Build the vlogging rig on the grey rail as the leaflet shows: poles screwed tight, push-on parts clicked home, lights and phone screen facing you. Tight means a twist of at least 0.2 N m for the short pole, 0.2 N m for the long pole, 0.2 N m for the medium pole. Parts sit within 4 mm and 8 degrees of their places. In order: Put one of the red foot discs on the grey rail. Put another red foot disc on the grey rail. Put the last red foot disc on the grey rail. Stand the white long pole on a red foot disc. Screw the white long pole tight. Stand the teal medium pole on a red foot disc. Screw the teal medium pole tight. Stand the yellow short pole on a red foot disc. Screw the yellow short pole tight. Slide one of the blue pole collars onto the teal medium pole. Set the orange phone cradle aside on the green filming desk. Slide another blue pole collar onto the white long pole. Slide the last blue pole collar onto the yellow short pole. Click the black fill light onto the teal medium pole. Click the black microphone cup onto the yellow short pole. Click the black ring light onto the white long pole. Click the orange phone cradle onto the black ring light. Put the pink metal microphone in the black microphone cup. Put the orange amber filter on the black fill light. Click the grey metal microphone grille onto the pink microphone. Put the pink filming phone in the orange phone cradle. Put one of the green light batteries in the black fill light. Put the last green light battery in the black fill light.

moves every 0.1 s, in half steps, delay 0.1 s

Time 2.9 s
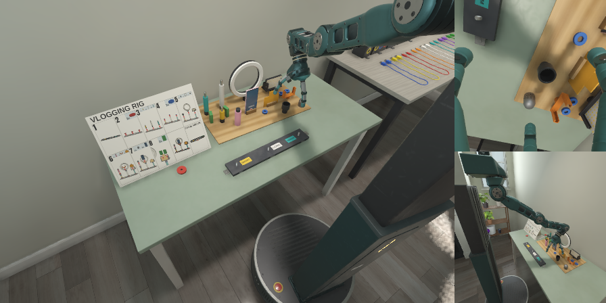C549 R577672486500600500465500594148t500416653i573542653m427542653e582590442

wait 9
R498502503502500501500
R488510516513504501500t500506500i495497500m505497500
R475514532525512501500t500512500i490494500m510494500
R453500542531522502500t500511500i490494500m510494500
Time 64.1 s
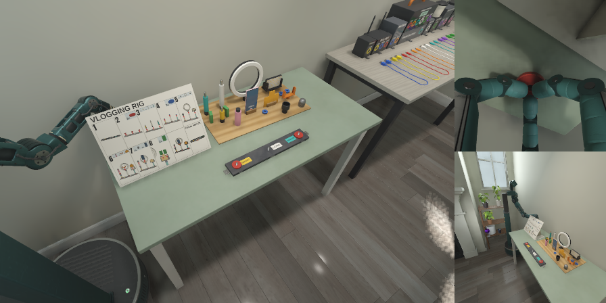C549 R378709448500600500415500448006t500488637i510506637m490506637e337656378

Rt500487500i512507500m488507500
Rt500482501i516509500m484509500
Rt500484501i515508501m486508501
Rt500490500
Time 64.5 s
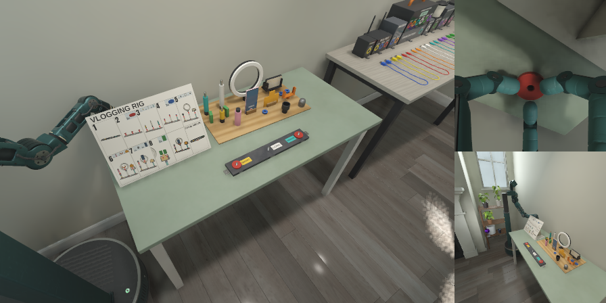C549 R378709448500600500415500448033t500474637i521512637m479512637e337656378

hold
Ri502501500
Rm499501500
R500502500
R499506502
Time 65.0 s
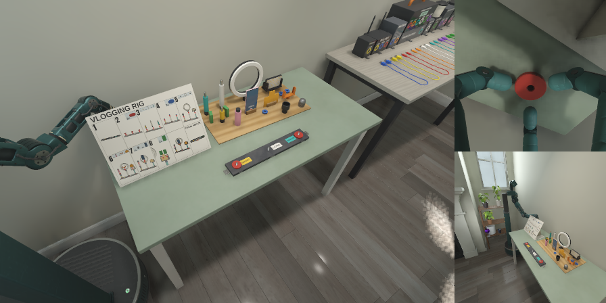C549 R378709448500600500415500448048t500467637i528516637m472516637e337656378

R499508502
R500510500
R498510499
R498512499
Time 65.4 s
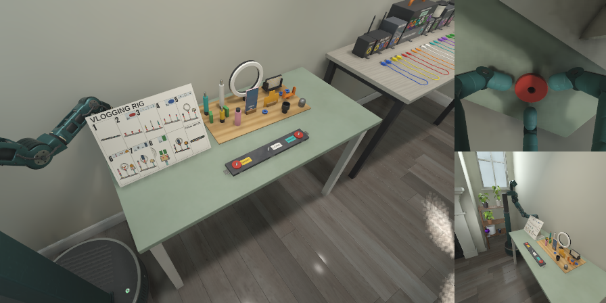C549 R378711448500600500415500448049t500467637i528516637m472516637e337656378

R499508502
R500504500
R500502500
Rt500502499i498499499m502499499
Rt500505499i496498499m504498499
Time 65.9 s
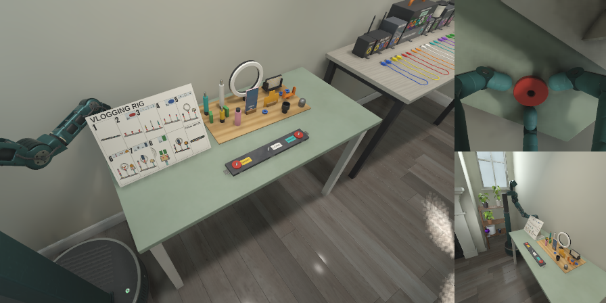C549 R378713448500600500415500448049t500467637i528516637m472516637e337656378

hold
Rt500503500i496498500m504498500
Rt500505500i496498500m504498500
Rt500505500i496498500m504498500
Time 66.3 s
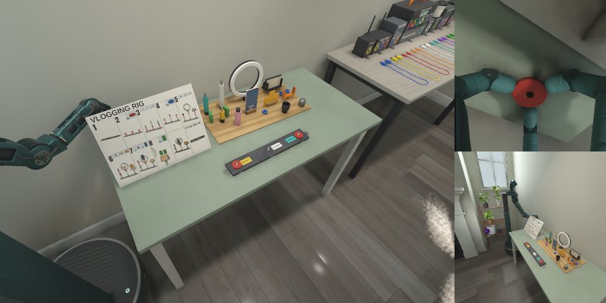C549 R378713448500600500415500448039t500472636i524514636m476514636e337656378

Rt500499500i499500500m501500500
Rt500500499i497498498m503498498
Rt500502498i495497497m505497497
R500494500m504498497
R500486500t500504498m504498498
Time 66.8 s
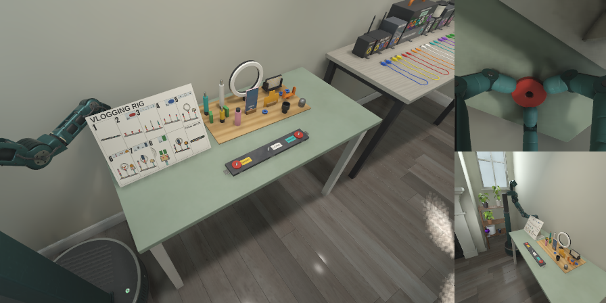C549 R378713448500600500415500448036t500473636i522513636m478513636e337656378

R500484500
R500484500
Rt500503499
hold
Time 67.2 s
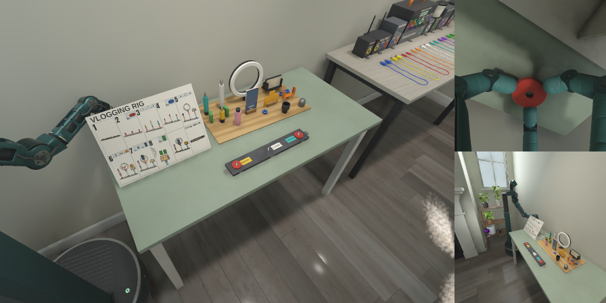C549 R378710448500600500415500448036t500473636i522513636m478513636e337656378

hold
R500486500t500504498i495497498m505497498
R500470500500496500500t500506498i493496497m507496497
R498458499500486500500t500506497i493496496
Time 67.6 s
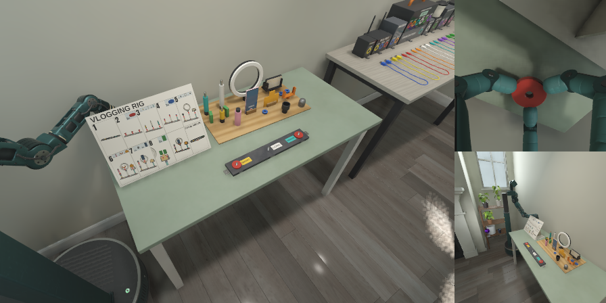C549 R378707448500600500415500447035t500473636i522513636m478513636e337656378

R497452498500478500500
R497448498499476502500
R498446499499476502500
R498454499500480500500
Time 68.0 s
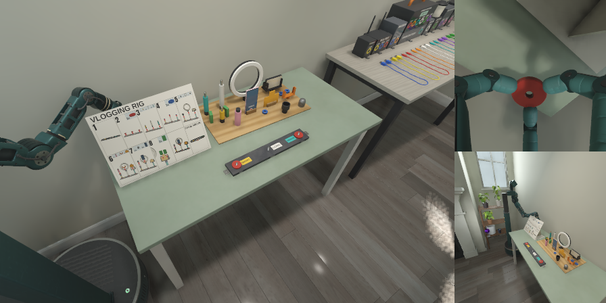C549 R377697448500600500424500434035t500474636i522513636m478513636e338656378

R498468499500484500500
R498484499
hold
hold
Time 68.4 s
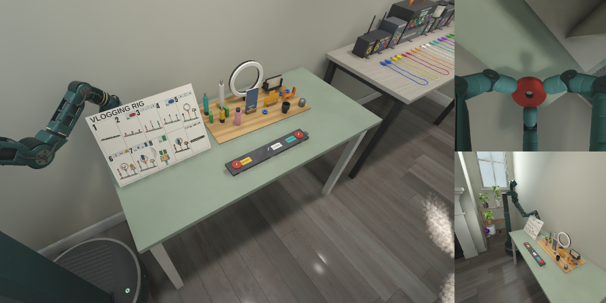C549 R377691448500600500431500428035t500474636i522513636m478513636e339655379

hold
R500498500
R500490500e500490500
R500478500e500478500
R500468500e500468500
R500460500e500462500
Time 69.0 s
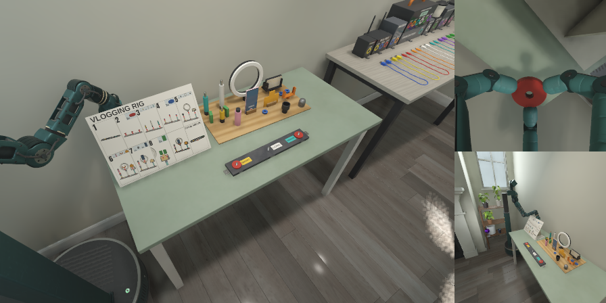C549 R377688448500600500431500428035t500474636i522513636m478513636e339653379

R500452500e502458501
R500450500e502458501
R500456500e500460500
R500462500m507495496e500460500
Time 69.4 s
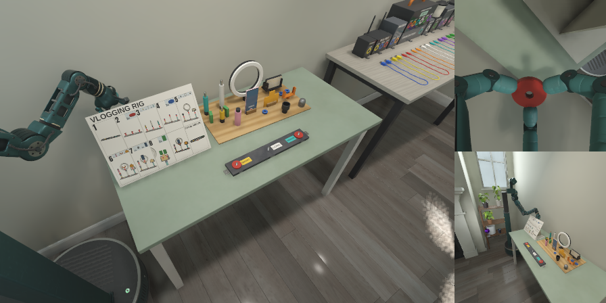C549 R377678448500600500431500428035t500474636i522513636m478513636e339644379

R500460500e500460500
R500462500e500460500
R500460500e501460498
R498458499e500460500
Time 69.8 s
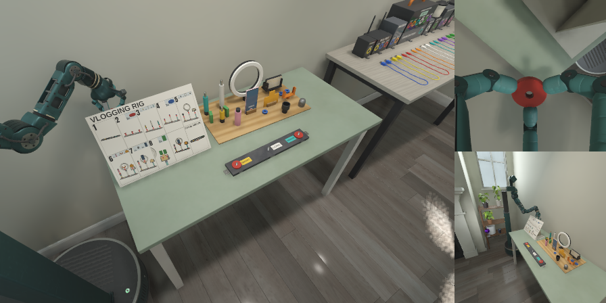C549 R377669448500600500431500428035t500474636i522513636m478513636e339635379

R500460500e500460500
R500460500e500460500
R500462500e501460498
R500462500e501460498
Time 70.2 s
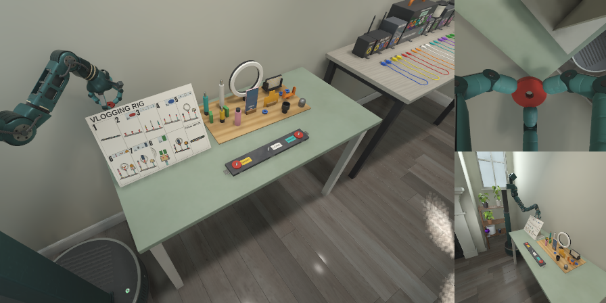C549 R377661448500600500431500428035t500474636i522513636m478513636e339626379

R498460499e501460498
R500458500e500460500
R500460500e500460500
R500462500e501460498
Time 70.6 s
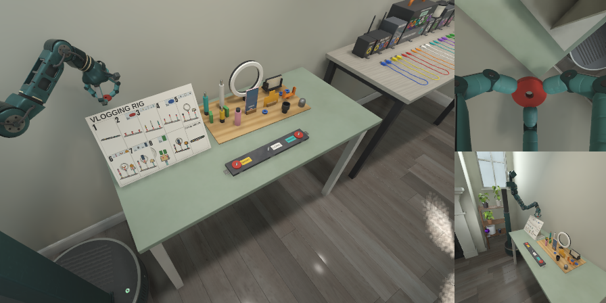C549 R377650448500600500431500428035t500474636i522513636m478513636e339615379

R500460500e500460500
R500460500e500460500
R500462500e499460497
R500472500e499462494
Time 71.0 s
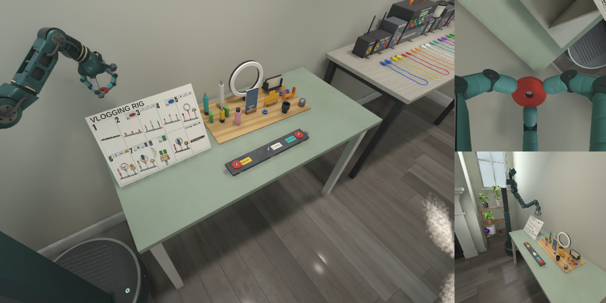C549 R377643448500600500431500428035t500474636i522513636m478513636e339609379

R498482499i494495497m507495496e499474497
Ri494495497m507495496
R500498500i494495497m507494496
Ri494495497m507494496
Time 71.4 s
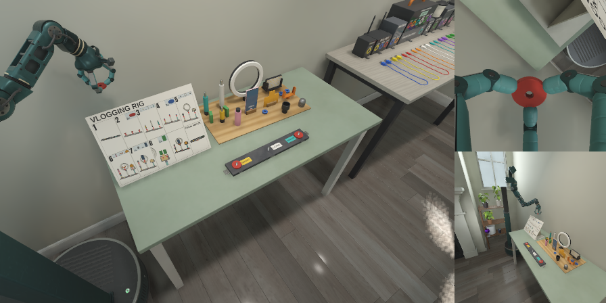C549 R377639448500600500431500428035t500474636i522513636m478513636e339603379

Ri494495497m507494496
Ri494495496m507494496
R500498496i494495496m507494496
R506496475503508499500i494495496m507494496
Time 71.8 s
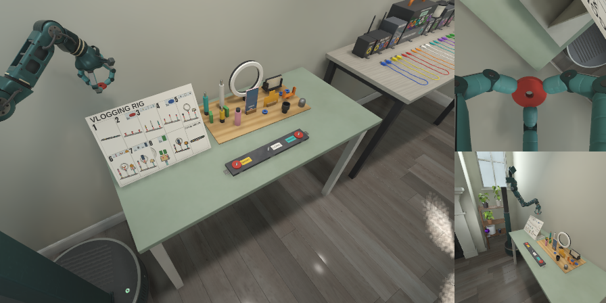C549 R377639448500600500431500428035t500474636i522513636m478513636e339603378

R514496452506516501500i494495496m507494496
R523494429509524501500i494495496m507494496
R528492411509530501500i494495496m507494496
R531494401509536501500i494495497m507494496
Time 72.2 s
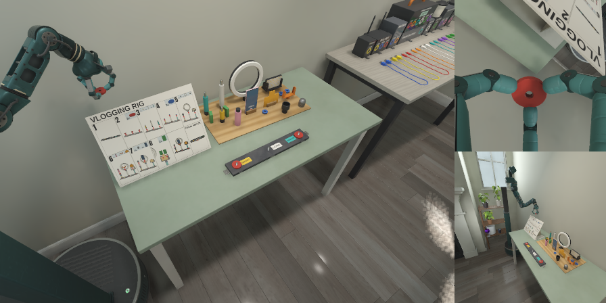C549 R381638436500600505421503438035t500474636i522513636m478513636e338608371

R535498399509540501500i494495497m507494496
R537508400508544503500i494495496m507494496
R536518405505548503500i494495496m506494496
R539532411502554504500i494495496m506494496
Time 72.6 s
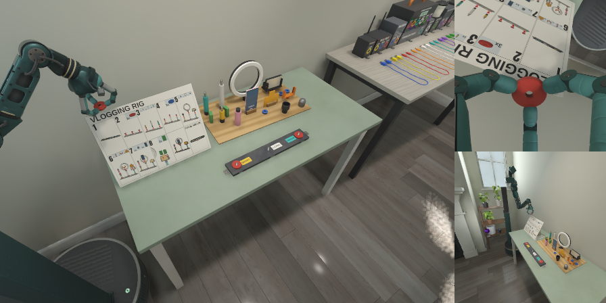C549 R389638414501599512406505466035t500474636i522513636m478513636e336614357

R540546417500560504500i494495496m506494496
R541560427498564503500i494495496m506494496
R544572438495568504500i494495496m506494496
R545578448495570504500i494495497m506494496
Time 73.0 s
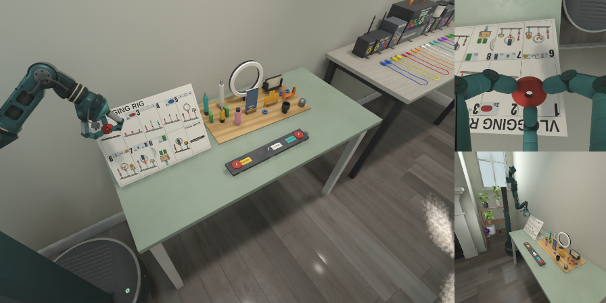C549 R398650397504599512401502513035t500474636i522513636m478513636e334617349

R548580454495572504500i494495497m506494496
R551582461494572506500i494495496m506494496
R552582466494570506500i494495496m506494496
R550576470494564506500i494495496m506494496
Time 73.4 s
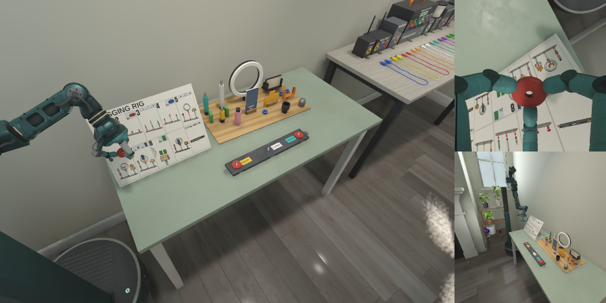C549 R408668387503600506422499562035t500474636i522513636m478513636e340615352

R545568474494558506500i494495496m506494496
R537558478495552504500i494495496m506494496
R528546482496542502500i494495496m506494496
R516530486496528502500i494495497m506494496
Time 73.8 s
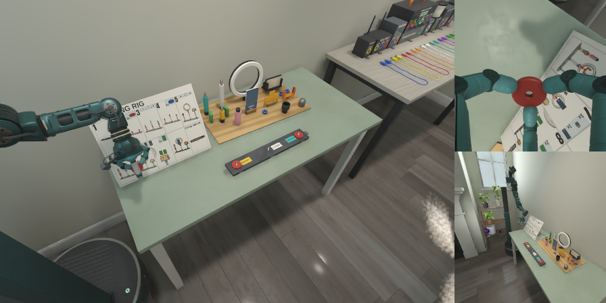C549 R418682381501600501454499589035t500474636i522513636m478513636e355606359

R506512494i494495497m506494496
Ri494495496m506494496
Ri494495496m506494496
Ri494495496m506494496
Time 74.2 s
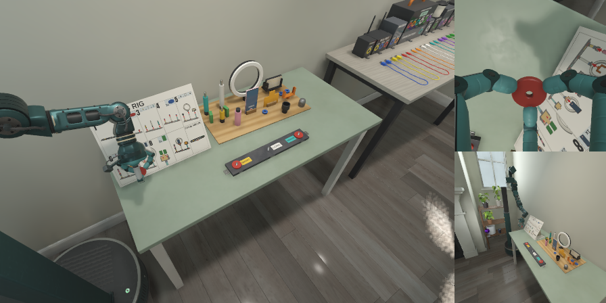C549 R419684380500600500462500592035t500474636i522513636m478513636e362601362

R498500499i494495496m506494496
Ri494495496m506494496 B499500501
Ri494495496m506494496 B494500506
Ri494495497m506494496 B485500514
